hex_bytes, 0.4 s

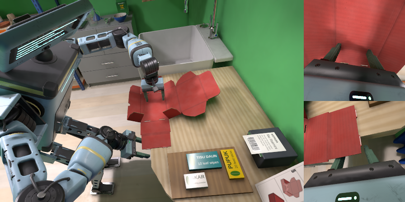R -122 695 403, 69 71 11, 9 6 -99, 57. L -72 645 679, 0 100 -2, -100 0 2, 78. Base. Camera 1460, -10 69 71, 99 14 0

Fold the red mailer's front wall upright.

A3881061C9927FD7FF7BB80080080080080080046C800800800
